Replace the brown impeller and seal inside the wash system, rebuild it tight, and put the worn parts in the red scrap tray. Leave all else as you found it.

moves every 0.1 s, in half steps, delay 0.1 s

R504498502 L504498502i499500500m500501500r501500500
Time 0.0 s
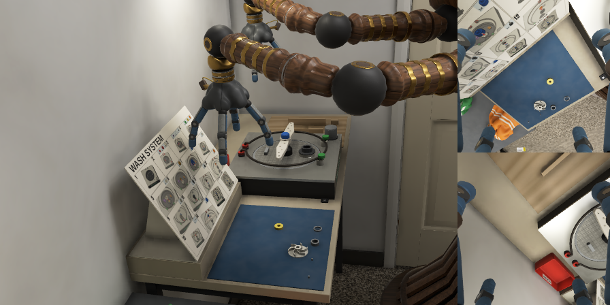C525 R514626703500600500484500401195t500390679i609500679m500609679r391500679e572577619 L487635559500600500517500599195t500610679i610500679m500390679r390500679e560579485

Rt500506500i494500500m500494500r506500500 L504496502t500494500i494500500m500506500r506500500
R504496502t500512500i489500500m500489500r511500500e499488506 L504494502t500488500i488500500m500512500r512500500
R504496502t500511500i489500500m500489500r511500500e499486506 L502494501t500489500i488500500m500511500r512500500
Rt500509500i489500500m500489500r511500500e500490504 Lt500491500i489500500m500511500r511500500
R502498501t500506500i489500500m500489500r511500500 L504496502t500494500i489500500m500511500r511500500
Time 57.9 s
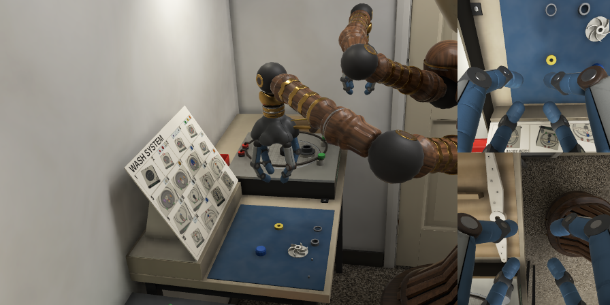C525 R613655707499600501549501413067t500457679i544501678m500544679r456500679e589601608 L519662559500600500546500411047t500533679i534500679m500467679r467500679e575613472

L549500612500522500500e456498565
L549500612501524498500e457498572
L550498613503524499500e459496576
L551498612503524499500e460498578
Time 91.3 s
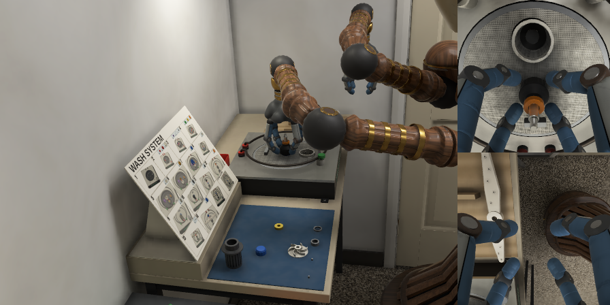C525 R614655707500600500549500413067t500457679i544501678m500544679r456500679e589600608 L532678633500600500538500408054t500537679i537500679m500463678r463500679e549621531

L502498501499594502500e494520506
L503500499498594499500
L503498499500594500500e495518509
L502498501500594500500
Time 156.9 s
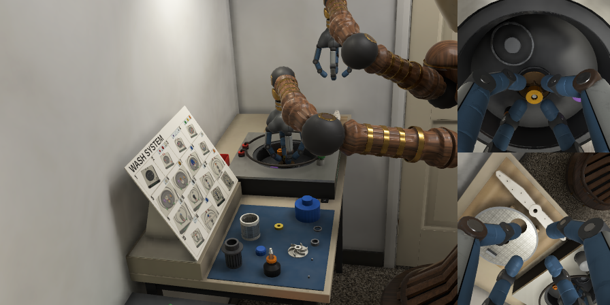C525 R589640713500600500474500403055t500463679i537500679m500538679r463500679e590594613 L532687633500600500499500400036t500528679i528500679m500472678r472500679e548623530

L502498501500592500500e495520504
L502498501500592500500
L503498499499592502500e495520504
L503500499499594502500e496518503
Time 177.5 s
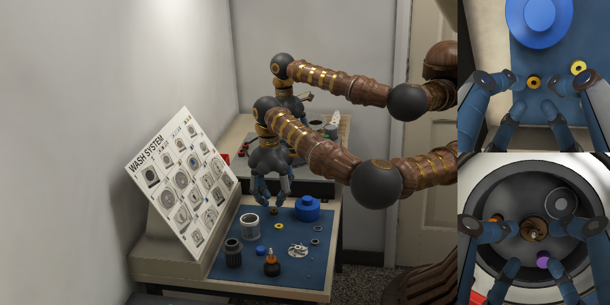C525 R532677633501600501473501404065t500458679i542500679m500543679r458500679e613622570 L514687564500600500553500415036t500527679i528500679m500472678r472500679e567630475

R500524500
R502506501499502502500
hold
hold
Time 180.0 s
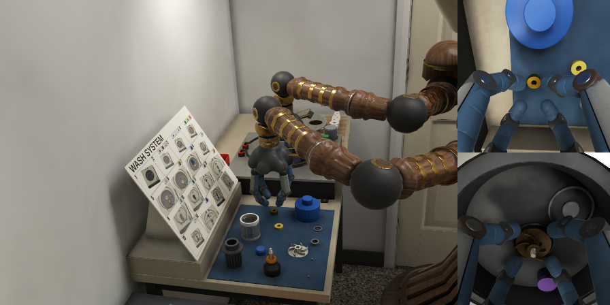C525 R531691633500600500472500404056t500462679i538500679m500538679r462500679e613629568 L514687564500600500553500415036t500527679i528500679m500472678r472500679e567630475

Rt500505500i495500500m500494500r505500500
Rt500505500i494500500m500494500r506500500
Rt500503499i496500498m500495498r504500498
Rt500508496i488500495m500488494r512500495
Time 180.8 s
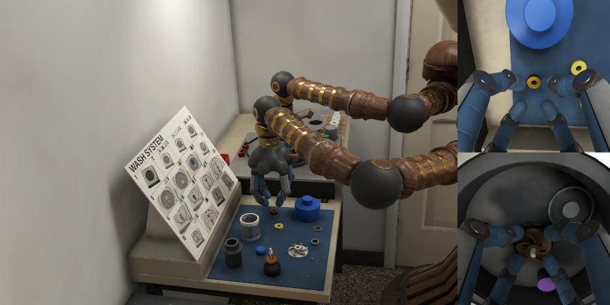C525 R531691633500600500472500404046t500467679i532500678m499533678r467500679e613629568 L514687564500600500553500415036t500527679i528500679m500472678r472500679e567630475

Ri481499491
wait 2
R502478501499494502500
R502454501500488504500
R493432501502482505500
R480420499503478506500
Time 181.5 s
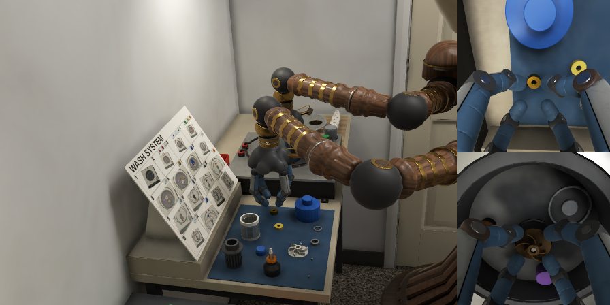C525 R531688633499600500475500403046t500467679i532500678m499533678r467500679e614627568 L514687564500600500553500415036t500527679i528500679m500472678r472500679e567630475

R446422496504474509500
R414438495505470512500
R395458493505470512500
R387476491506470510500
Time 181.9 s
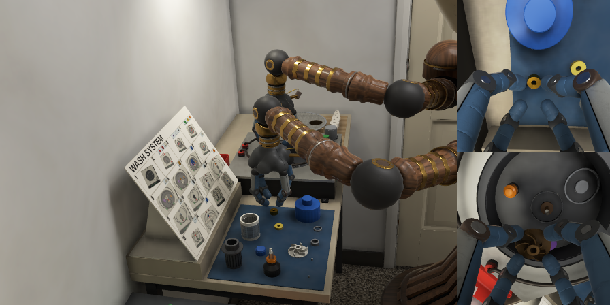C525 R522672632493600502493502400046t500467679i532500678m499533678r467500678e610619573 L514687564500600500553500415036t500527679i528500679m500472678r472500679e567630475

R382488491505470512500m502480491r520502491
R380496490507468513500
R383502489507470513500
R383508489507470513500
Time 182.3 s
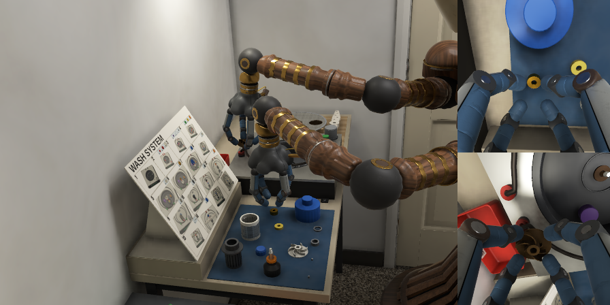C525 R493667629485599505519508402046t500467679i533500678m500533679r467500678e598619584 L514687564500600500553500415036t500527679i528500679m500472678r472500679e567630475

R387518491507470513500
R396526492507472513500
R415536493505476512500
R438544494503480511500
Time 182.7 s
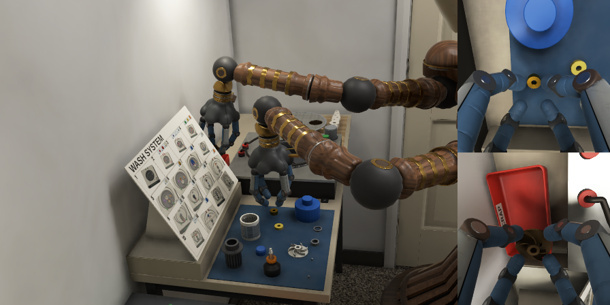C525 R471670627478597507537515408046t500467679i533500678m500533679r467500678e584623600 L514687564500600500553500415036t500527679i528500679m500472678r472500679e567630475

R462546498502486508500
R482542499502492505500
R496526500500496504500
hold
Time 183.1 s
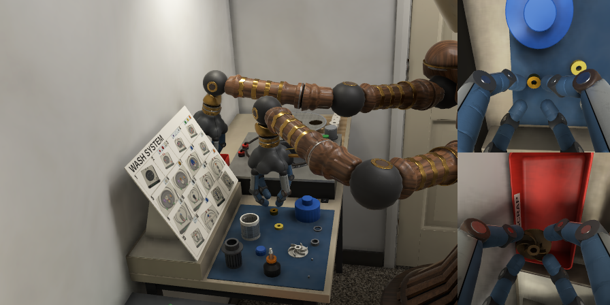C525 R458679626473596508548520415046t500467679i533500678m500533679r467500678e580629605 L514687564500600500553500415036t500527679i528500679m500472678r472500679e567630475

hold
hold
R504514505499502497500
R506528506497502494500
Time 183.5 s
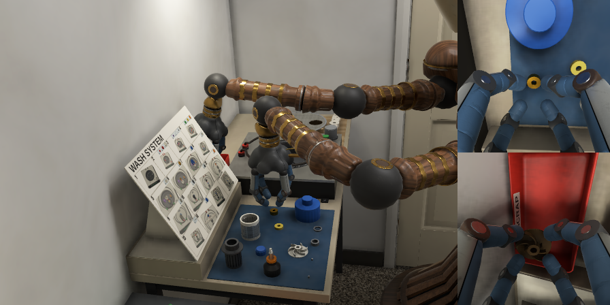C525 R458681626472596507549521415046t500467679i533500678m500533679r467500678e580630604 L514687564500600500553500415036t500527679i528500679m500472678r472500679e567630475

R506534506497502494500
R505530503
R504524500
R503514499500500500500
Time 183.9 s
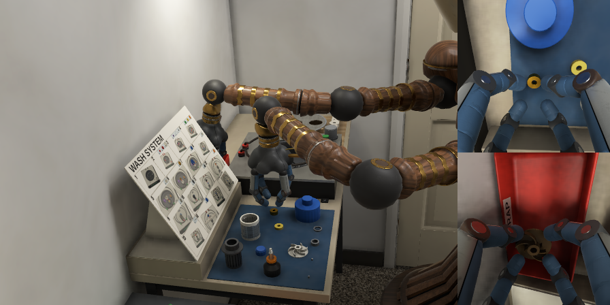C525 R458688626475597506548518414046t500467679i533500678m500533679r467500678e579633606 L514687564500600500553500415036t500527679i528500679m500472678r472500679e567630475

R503506499
hold
hold
R504498502
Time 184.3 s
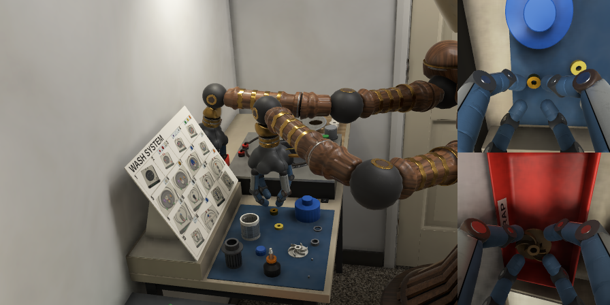C525 R458690626476597506548518414046t500467679i533500678m500533679r467500678e579634606 L514687564500600500553500415036t500527679i528500679m500472678r472500679e567630475

Rt500511495i485499493m501485493r515501493
Rt500504498i495500498m500495498r505500498
Rt500499500i501500500m500501500r499500500
Rt500499500i501500500m500501500r499500500
Rt500498500i501500500m500501500r499500500
Rt500498500i502500500m500502500r498500500
Rt500498500
hold
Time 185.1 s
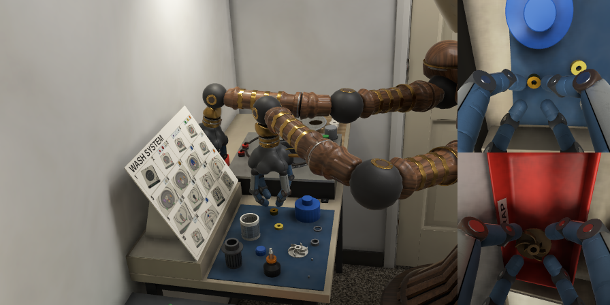C525 R458690626476597506548518414052t500464679i535500679m500535679r464500679e579634606 L514687564500600500553500415036t500527679i528500679m500472678r472500679e567630475

Ri502500500m500501500
Rr499500500
hold
Rm500501500
Rt500499500
R504494502
R504474502
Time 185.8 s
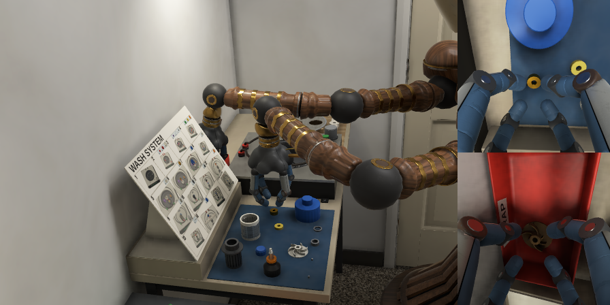C525 R458690626476597506548518414055t500462679i538500679m500538679r462500679e579634606 L514687564500600500553500415036t500527679i528500679m500472678r472500679e567630475

R506448501
R519426503500500496500
R529420504499500493500
R522446505
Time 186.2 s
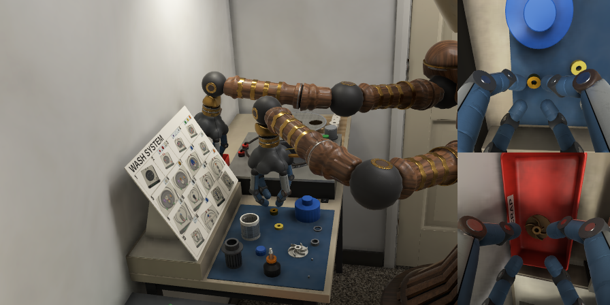C525 R460678626477597507548517414056t500462679i538500679m500538679r462500679e579629607 L514687564500600500553500415036t500527679i528500679m500472678r472500679e567630475

R510480503
hold
R503500504498500499500
R507496504t500503500i497500500m500497500r503500500
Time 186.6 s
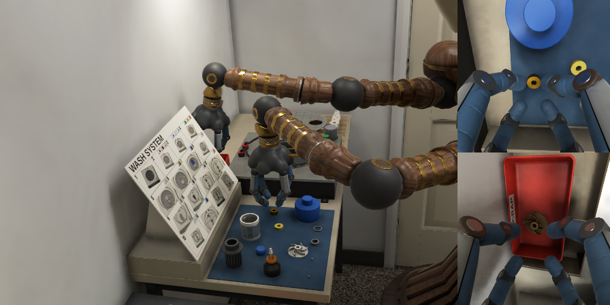C525 R462674626479598506549516414056t500462679i538500679m500538679r462500679e579625608 L514687564500600500553500415036t500527679i528500679m500472678r472500679e567630475

R519480503499500497500t500509500i491500500m500491500r509500500
R535468503t500512500i488500500m500487500r512500500
R562466508498500495500t500502499i497500499m500496499r503500499
R587472508498500492500t500506498i490500496m500490496r510500496
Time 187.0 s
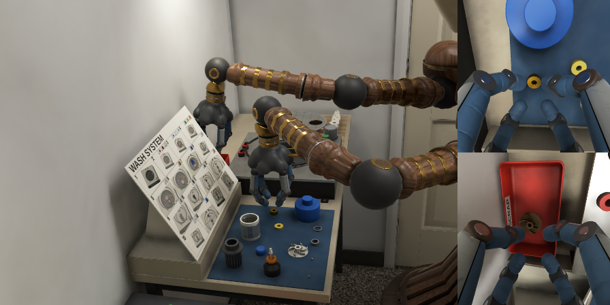C525 R465670627480598505549515414041t500470679i531500679m500531679r469500679e581623605 L514687564500600500553500415036t500527679i528500679m500472678r472500679e567630475

R604480510498498492500t500504500i496500500m500496500r504500500
R616488512498498490500t500506499i493500498m500492498r507500498
R619492514499500488500t500508496i488500494m500488494r512500494
R619498514500500487500t500499500i501500500m501500500r499500500
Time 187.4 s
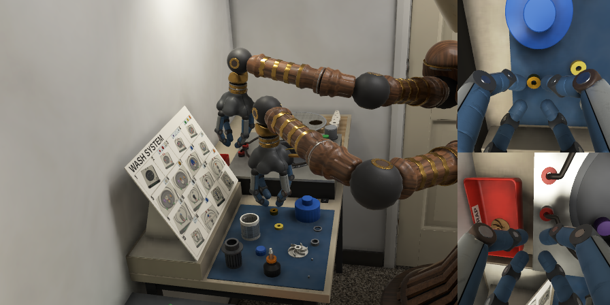C525 R490666629485599502551510414026t500476678i523500677m500522677r477500677e594618590 L514687564500600500553500415036t500527679i528500679m500472678r472500679e567630475

R619506511499500486500t500503499i497500499m500497499r504500499e546502452
R616512512498500487500t500496504i507500505m500507505r493500505
R610526511499500488500t500500501i500500501m500499500r500500501
R601536511499500488500t500506497i491500496m500491496r508500496
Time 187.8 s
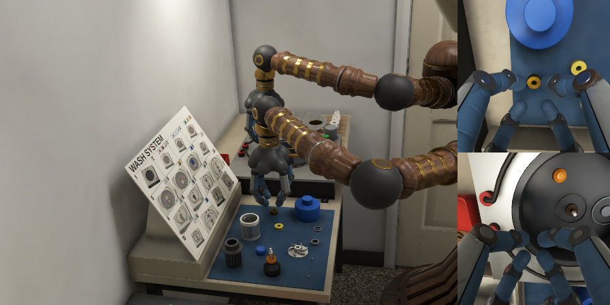C525 R515668632492600500551504414024t500477678i522500677m500521677r479500677e606616577 L514687564500600500553500415036t500527679i528500679m500472678r472500679e567630475

R579548509499500488500t500499500i502500501m500503501r497500501
R554554509501500489500
R529552504500498491500m500509504r493500504
R514542503
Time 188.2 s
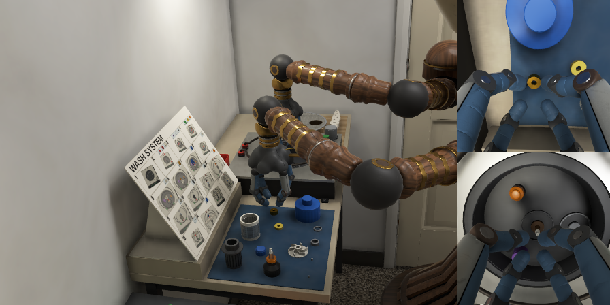C525 R530677633498600500552501414023t500477678i521500677m500520677r479500677e614619570 L514687564500600500553500415036t500527679i528500679m500472678r472500679e567630475

R508524502
R504506502
hold
hold
